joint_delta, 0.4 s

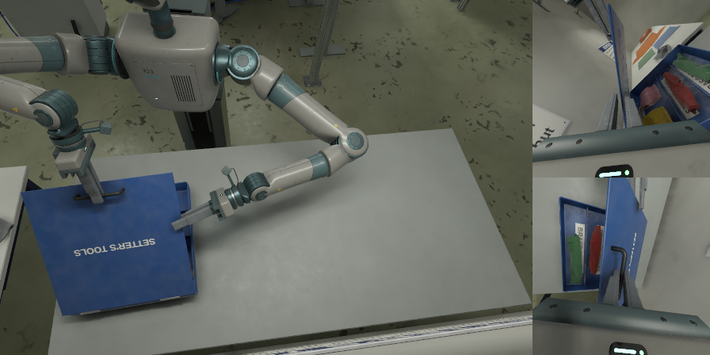R joints 131 35 -106 121 100 -73 -19, 550 -109 1226, 39 9 -92, 89 21 40, 10. L joints 58 61 -70 128 57 -9 -30, 574 85 1121, 47 -87 -12, -66 -26 -70, 16. Torso joints 747. Base. Camera 874 332 2045, -45 1 -89, -6 100 4

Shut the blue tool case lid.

R500499500500499499492497 L595550374498554579462525 B500500500
